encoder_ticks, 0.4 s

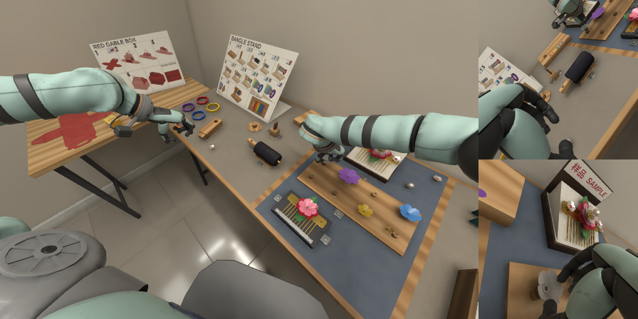R joints 102 29 -106 73 -135 105 -76, 591 -133 834, 0 -1 -100, 35 -93 1, 15, tips 14 20 90, 14 58 92, 5 37 58. L joints 47 113 -39 126 127 -47 1, 422 317 992, -1 -1 -100, -76 65 0, 15, tips 14 -20 90, 14 -58 92, 5 -37 62. Torso joints 202. Base. Camera 163 29 1315, 57 24 -79, 32 -94 -6
3213,2382,837,2881,507,3241,1184,15,14,20,90,14,58,92,5,37,58,2587,3337,1605,3482,3490,1517,2061,15,14,-20,90,14,-58,92,5,-37,62,202,0,0,2048

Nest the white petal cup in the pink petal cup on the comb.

3287,2427,837,2970,533,3285,1170,11,14,22,90,15,54,91,5,37,58,2587,3338,1605,3482,3490,1517,2061,15,14,-20,90,14,-58,92,5,-37,62,202,0,0,2048
